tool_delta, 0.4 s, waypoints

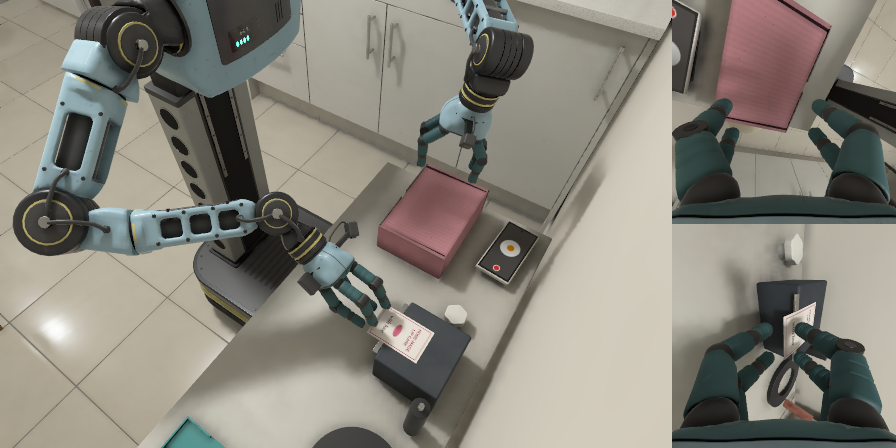R 43 672 329, 67 57 -48, 47 -82 -33, 22, tips 19 -19 131, 19 19 131, -19 19 131, -19 -19 131. L 186 599 598, -23 97 -2, -95 -22 23, 82, tips 18 37 131, 19 -62 130, -19 -61 131, -19 37 132. Base. Camera 755, -2 80 60, 100 2 0

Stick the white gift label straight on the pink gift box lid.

R500508519501501499501i500500500m500500501r500500501 L500501501500500500498t500500500i500501500m500500500r500500500 B500500500
